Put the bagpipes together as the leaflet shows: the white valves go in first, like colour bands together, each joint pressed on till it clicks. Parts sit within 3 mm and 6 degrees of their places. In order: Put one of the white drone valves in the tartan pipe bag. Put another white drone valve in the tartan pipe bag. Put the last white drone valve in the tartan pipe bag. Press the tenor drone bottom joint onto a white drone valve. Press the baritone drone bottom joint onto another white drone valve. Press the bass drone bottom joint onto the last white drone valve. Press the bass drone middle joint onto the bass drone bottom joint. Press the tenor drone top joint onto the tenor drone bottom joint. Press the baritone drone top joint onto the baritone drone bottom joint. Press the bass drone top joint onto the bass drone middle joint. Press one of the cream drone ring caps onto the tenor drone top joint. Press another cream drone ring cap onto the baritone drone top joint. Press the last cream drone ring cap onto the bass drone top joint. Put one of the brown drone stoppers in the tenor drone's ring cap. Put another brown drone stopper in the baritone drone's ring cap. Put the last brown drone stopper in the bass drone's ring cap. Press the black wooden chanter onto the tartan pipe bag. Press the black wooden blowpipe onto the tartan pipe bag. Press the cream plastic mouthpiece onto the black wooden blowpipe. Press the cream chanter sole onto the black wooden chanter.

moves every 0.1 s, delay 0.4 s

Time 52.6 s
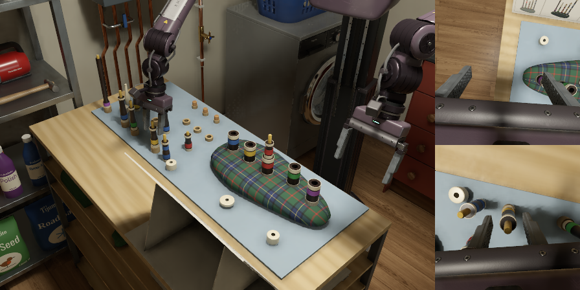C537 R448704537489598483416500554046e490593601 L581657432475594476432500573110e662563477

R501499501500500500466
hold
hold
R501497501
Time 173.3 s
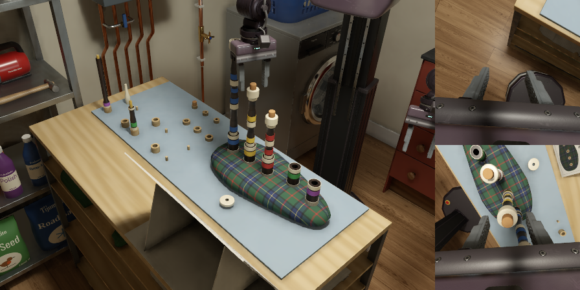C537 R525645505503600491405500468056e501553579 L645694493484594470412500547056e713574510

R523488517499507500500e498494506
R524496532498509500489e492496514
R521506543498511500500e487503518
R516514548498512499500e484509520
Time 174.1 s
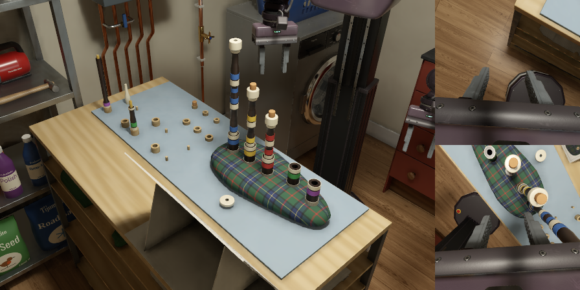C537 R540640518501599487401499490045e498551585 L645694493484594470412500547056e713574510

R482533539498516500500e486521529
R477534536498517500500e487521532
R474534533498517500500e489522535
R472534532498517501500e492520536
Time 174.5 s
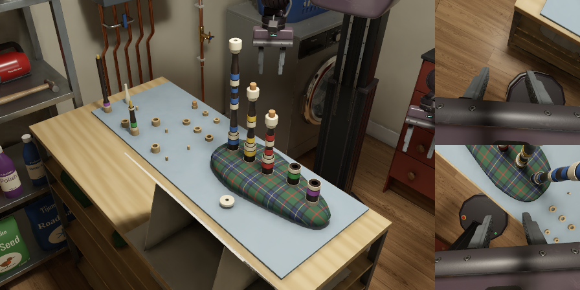C537 R539653537498599484401500513045e491558597 L645694493484594470412500547056e713574510

R472534531497517501500e493526541
R471533531497518501500e497527546
R471532533498517502500e502526546
R471532534498517502500e505521546
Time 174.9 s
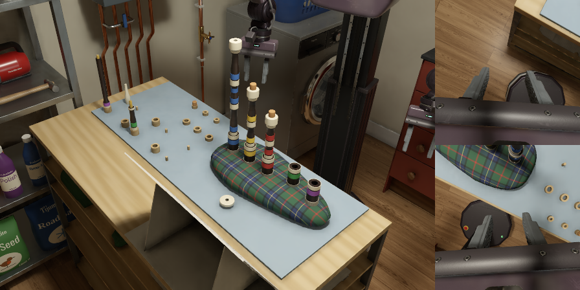C537 R528668551493598482407500538045e486568612 L645694493484594470412500547056e713574509

R471532535498517502500e508514542
R472531535498516501500e511512541
R472529535498515501500
R471527536498515502500
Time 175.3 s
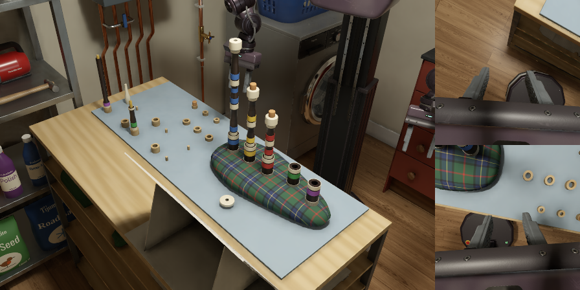C537 R515683565486597482421500561045e487579632 L645694493484594470412500547056e713574509

R471526537499514502500
R470524537499513502500
R470523538499512501500
R470522537499511501500
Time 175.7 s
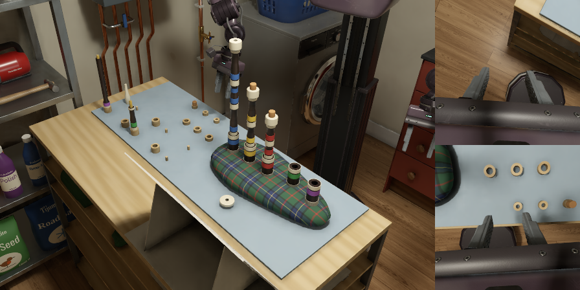C537 R502696581479597484438500578045e492582648 L645694493484594470412500547056e713574510

R472519533499509501500
R476517528499507501500
R483514519499505501500
R489511511500503501500
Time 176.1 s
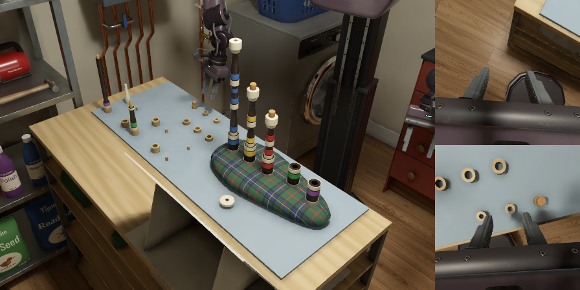C537 R489707597475596487454500589045e496582656 L645694493484594470412500547056e713574510

R495506504
R499501501500501500500
hold
hold
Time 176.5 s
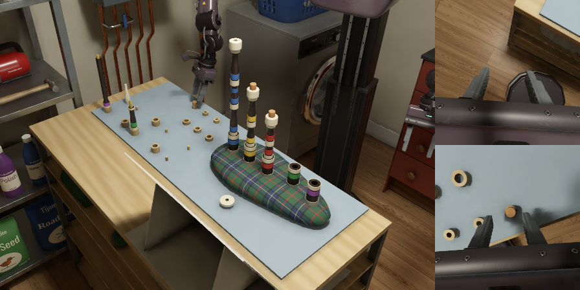C537 R481713606473596488460500592045e496582657 L644694493484594470412500547056e713574510

hold
hold
R501500500
R502500499
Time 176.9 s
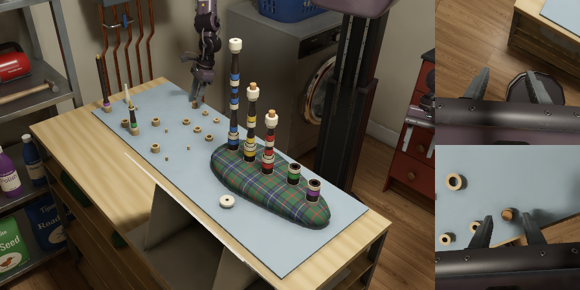C537 R480714606473596489462500592045e496583656 L645694493484594470412500547056e713574510

hold
hold
hold
R499506501
R497512501e498509493
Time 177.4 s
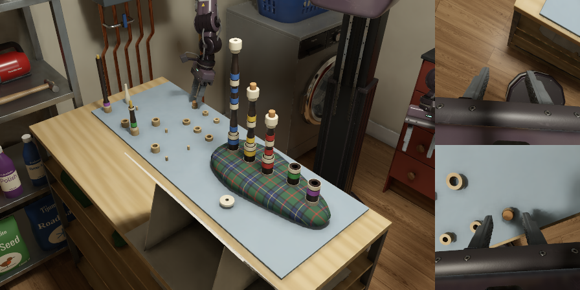C537 R480714606473596489462500592045e496583656 L644694493484594470412500547056e713574510

R497512500
R498509499
R499504498
hold
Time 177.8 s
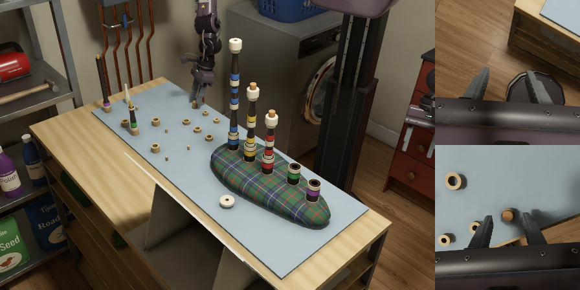C537 R479717606473596489462500592045e495585654 L645694493484594470412500547056e713574509

hold
R501499501499500500460
R500499501499500500460
R500500501500500500460
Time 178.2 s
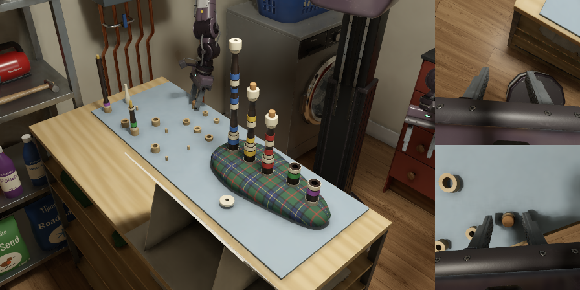C537 R479720605473596489462500592045e494587652 L644694493484594470412500547056e712574509

hold
R501499500500500500460
hold
hold
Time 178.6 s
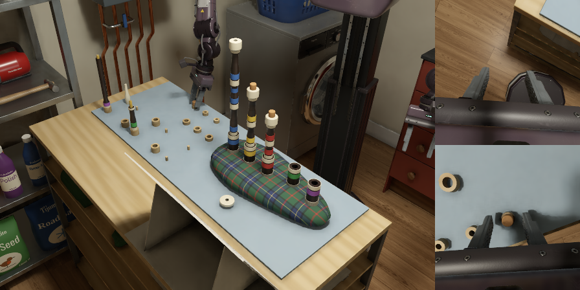C537 R479720606473595488462500592041e495587653 L645694493484594470412500547056e712574509

hold
R501494501
R501485501500499500500
R502472497500497500500
R505460489500494500500
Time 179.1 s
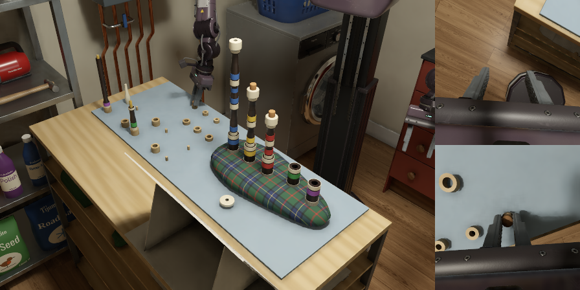C537 R479719606473596488462500592016e495587653 L644694493484594470412500547056e712574509

R509456480500491500500
R512457472500489500500
R513458467500487500500
R514460465500486500500
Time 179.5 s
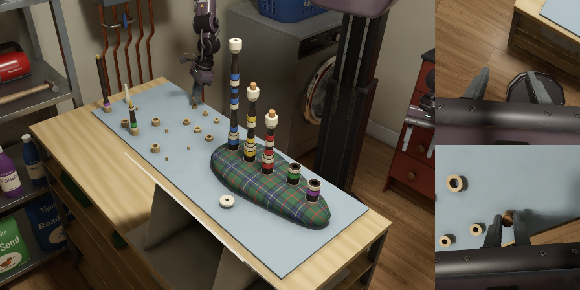C537 R479711604473596487459500591016e498581660 L644694493484594470412500547056e712574509

R515461465500485500500
R515460466500484500500
R515459467500483500500
R514458467501483500500
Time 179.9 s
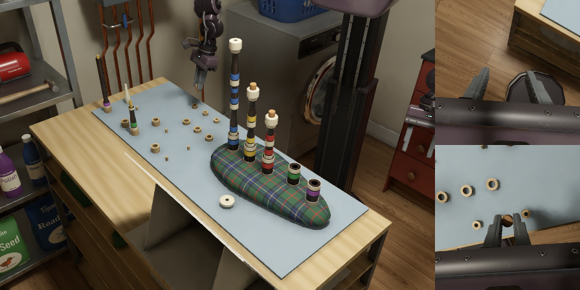C537 R484692592476595483443501582016e500577663 L645694493484594470412500547056e712574509

R514458468501484500500
R514457469500484500500
R513457471500484500500
R513456472500485500500e488492475
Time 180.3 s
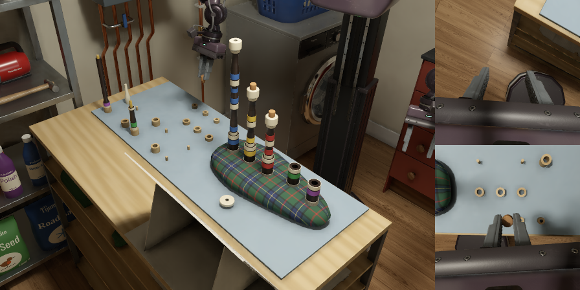C537 R490674576481595477424500565016e497577660 L644694493484594470412500547056e712574509

R513455472500487500500e487489472
R512455472500488500500e489489471
R512456472500490500500e490487468
R512455472500493500500e491479468
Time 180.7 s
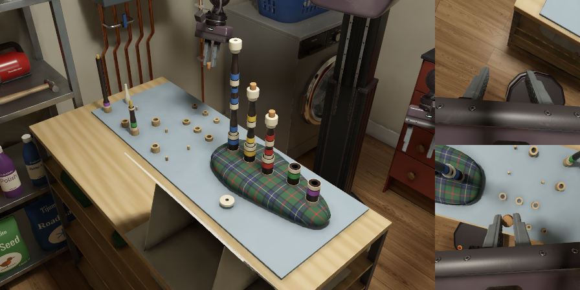C537 R496655563486595473411500545016e493575651 L644694493484594470412500547056e712574509

R513456471500495500500e495468464
R514457470e499462463
R515460467e504458462
R516464464e509456462
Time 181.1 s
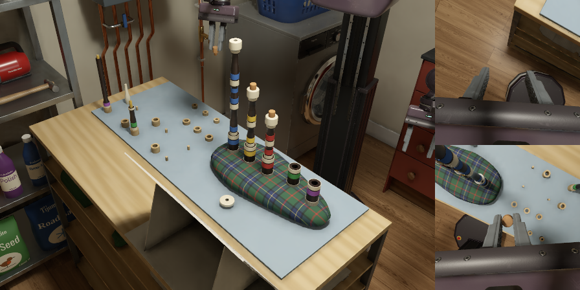C537 R501635550491595472405500530016e488568638 L645694493484594470412500547056e713574509

R516471464e513458464
R515480466e516464466
R512490472e515473472
R508499481e511483481
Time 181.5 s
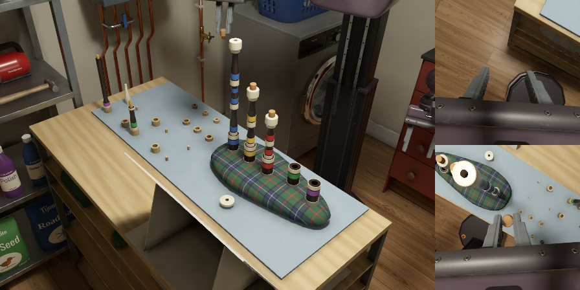C537 R507617535492596472404500527016e490550622 L645694493484594470412500547056e713574509

R504503491e507491490
hold
hold
hold
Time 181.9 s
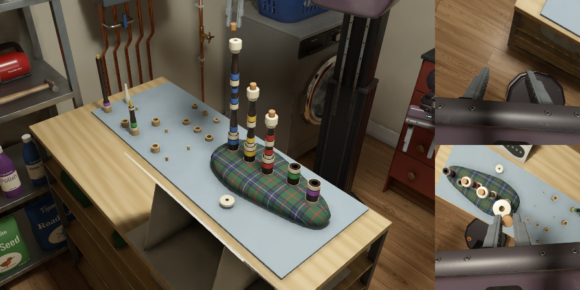C537 R513610521492596472404499527016e496538610 L645694492484594470412500547056e713574509

hold
R501500501
hold
R500502500
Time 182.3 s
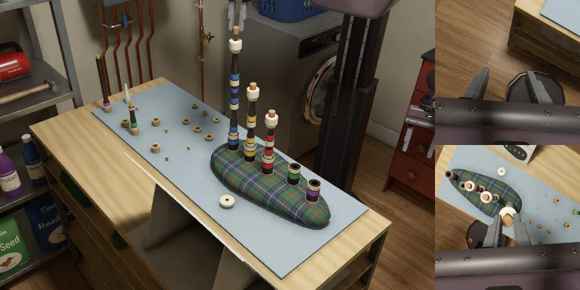C537 R513611520492595471404500527016e496537610 L645694493484594470412500547056e713574510

R499504500
R499505501
R499505501
R500505502
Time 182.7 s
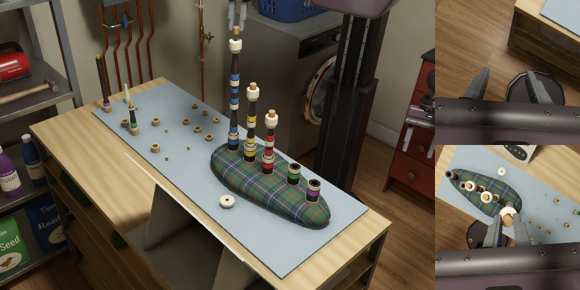C537 R514611519492595471404500527016e496537609 L645694493484594470412500547056e713574510

R500504502
R500505502
R500505502
R500505502
